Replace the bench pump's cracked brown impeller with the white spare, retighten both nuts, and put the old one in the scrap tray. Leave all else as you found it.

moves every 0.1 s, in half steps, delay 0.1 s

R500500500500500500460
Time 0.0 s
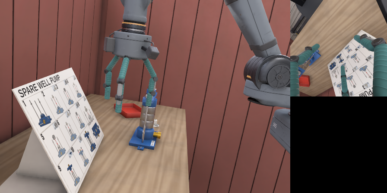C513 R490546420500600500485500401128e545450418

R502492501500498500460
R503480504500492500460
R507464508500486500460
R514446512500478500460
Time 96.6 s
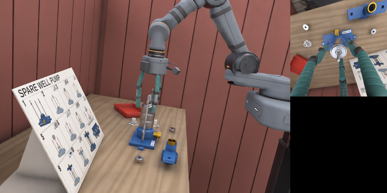C513 R511565493500600500537500407073e555452495

R500500500500500500479
hold
hold
hold
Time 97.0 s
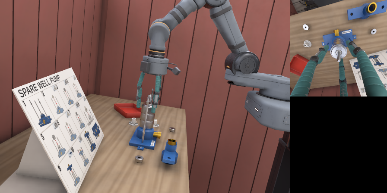C513 R511565493500600500537500407064e555452495

hold
hold
hold
R500500500500500500495
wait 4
R500484500
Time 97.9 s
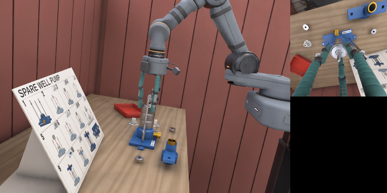C513 R511565493500600500537500407056e555452495

R500464500
R500444500
R500432500
R498426499
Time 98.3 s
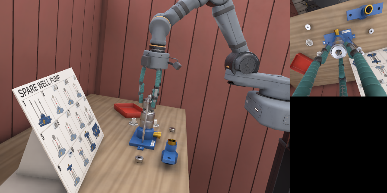C513 R511556493499600500537500407056e561448495

R501428503
R512430520
R526436545
R542464571
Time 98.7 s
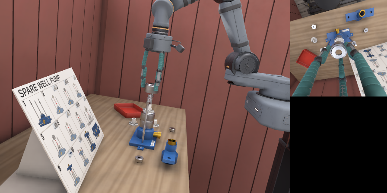C513 R513540496499600500537500407056e570444498

R552492587
R556506593
R557510594
R557516594
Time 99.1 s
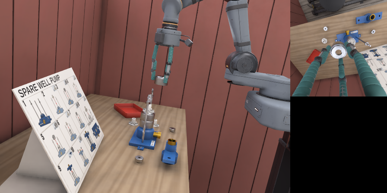C513 R524538515499600500537500407056e580442508

R554522593
R553532590
R552542587
R549554581
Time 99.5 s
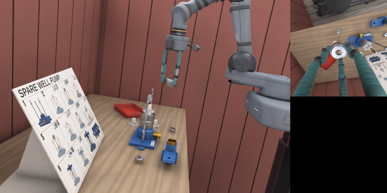C513 R536544536500600500537500407056e585442518

R544566572
R536580561
R529590549
R519600532
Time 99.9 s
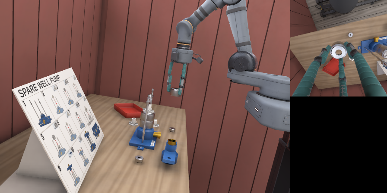C513 R545560551500600499537500407056e580445530

R511604519
R505598507
R500586500
R498564499
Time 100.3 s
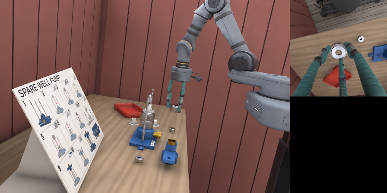C513 R548582554500600500537500407056e567456541

R498540499
R499518497500502500500
hold
hold
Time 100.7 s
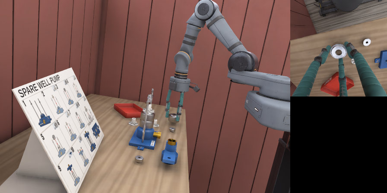C513 R548590554500600500536500407056e563460543

hold
R500514500
R500528500
R500524500
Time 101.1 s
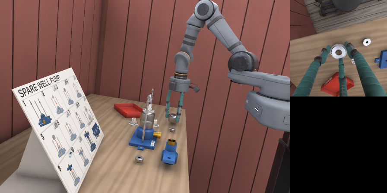C513 R548592554500600500536500407056e561463545

R499512502
hold
hold
hold
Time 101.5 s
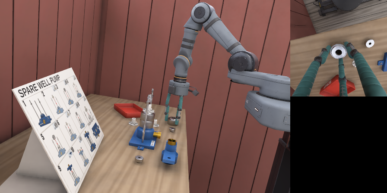C513 R548595554500600500536500407056e560464545

hold
R500500500
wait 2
R500500500500500500515
hold
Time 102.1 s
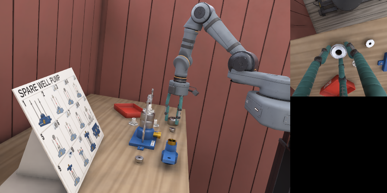C513 R548595554500600500536500407057e560464545

hold
hold
hold
hold
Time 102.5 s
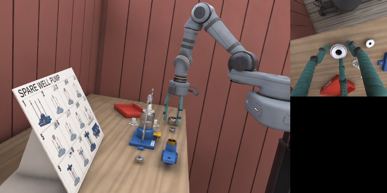C513 R548595554500600500536500407072e560464545

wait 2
R500484500
R501464498
R501438498
R501416498
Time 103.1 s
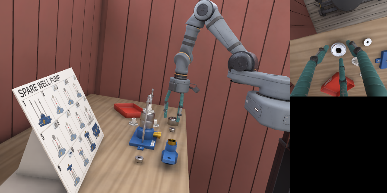C513 R548587554500600500536500407072e565458542

R498402495
R492396489
R483398476
R477402461
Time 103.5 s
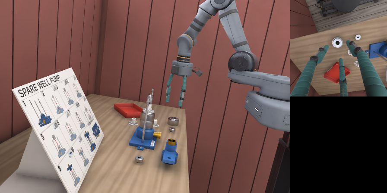C513 R546565552499600500536500407072e579446530

R467412445
R458424432498498499463
R451438421
R447450415
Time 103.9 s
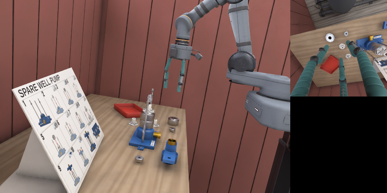C513 R536546535500600500537500407061e584442518

R444462411
R444472407
R443480404
R443486406500500500500
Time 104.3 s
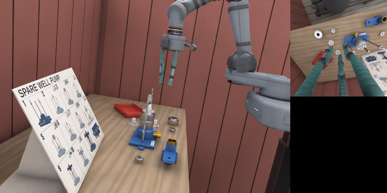C513 R525540517500600500537500407035e578442508

R443492406
R444500407
R451524419
R462550438
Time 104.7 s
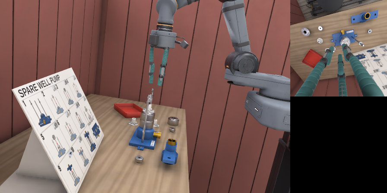C513 R513542498501600500537500407035e567445498

R479566467
R494572490
R501566503
R503552504
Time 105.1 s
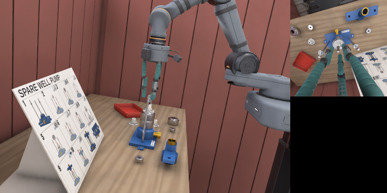C513 R511556493501600500537500407035e559449495

R501540503
R500526500
R500514500
R502504501
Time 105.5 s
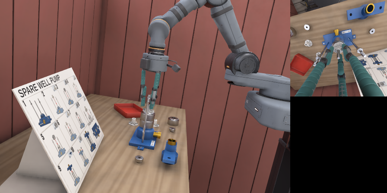C513 R511563493500600500537500407035e556451495

hold
R500498500500500500478
R500500500
hold
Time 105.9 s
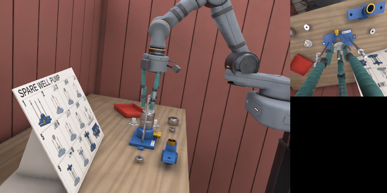C513 R511563493500600500537500407024e556451495

hold
hold
hold
hold
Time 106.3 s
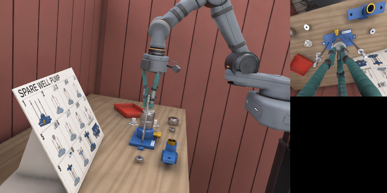C513 R511563493500600500537500407017e556451495

hold
R500484500
R500468500
R500450500
R500436500
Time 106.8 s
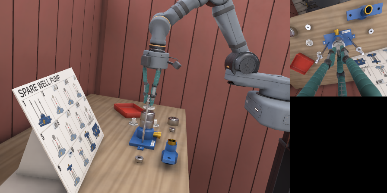C513 R511556493500600500537500407017e560449495

R500432500
R499432497
R499432479
R502438456
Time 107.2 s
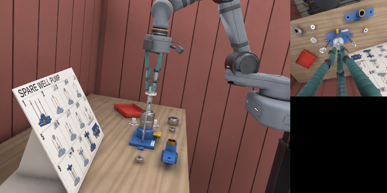C513 R511541492500600500537500407017e566446495

R504462426
R504490403
R502504395
R502508395
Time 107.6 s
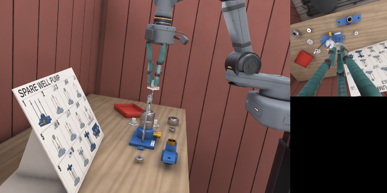C513 R511536473500600500537500407017e566445485

R504512399
R504518399
R502524400
R501530402
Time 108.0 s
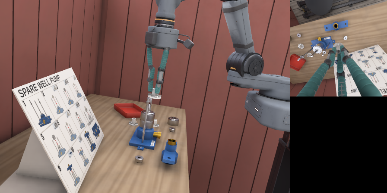C513 R512540450500600500537500407017e563448472

R503540407
R504550412
R502560420
R502572429
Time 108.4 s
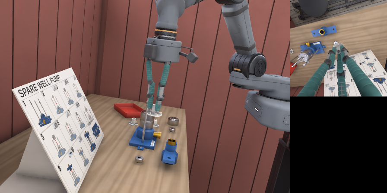C513 R513551431501600501537500407017e559454458

R501584445
R499590459
R499596475
R499600488
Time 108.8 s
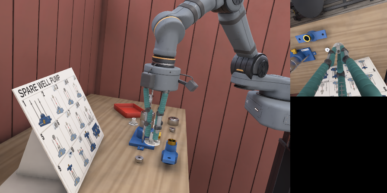C513 R513571421501600501537500407017e552463448

R499592497
R499578502
R500556504
R498534504
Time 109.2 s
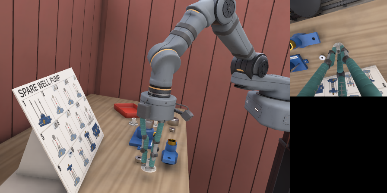C513 R513588420500600500537500407017e547472444

R499516502
hold
hold
hold
R500510500
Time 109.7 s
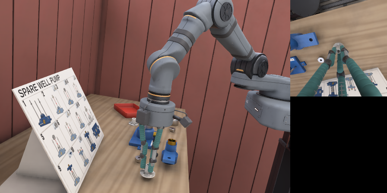C513 R513590420500600500537500407017e546473444

R500522500
R500520500
R500512500
hold
